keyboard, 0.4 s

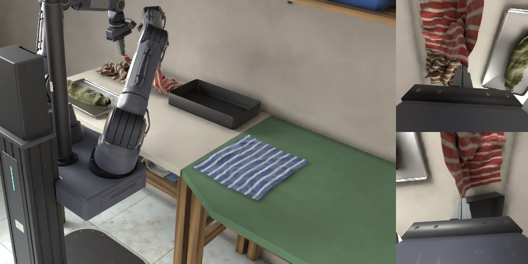R -122 752 1918, 10 99 13, 62 -17 77, 1. L -293 751 2054, 11 99 13, -60 17 -78, 1. Base. Camera 919, 3 49 87, 100 -7 0

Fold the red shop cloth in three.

R> r4 s1 e1 x1 L> r4 e1 x1
